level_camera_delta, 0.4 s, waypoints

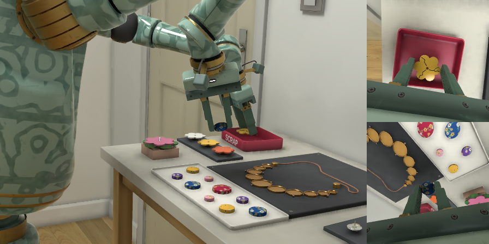R 86 264 1139, 24 95 22, -97 24 3, 27. L 182 340 1431, 34 93 10, 30 0 -95, 54. Base. Camera 386, 1 23 97, 100 -4 0

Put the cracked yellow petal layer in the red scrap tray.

R500500500500500500494 L500526500500499500496 B500500500
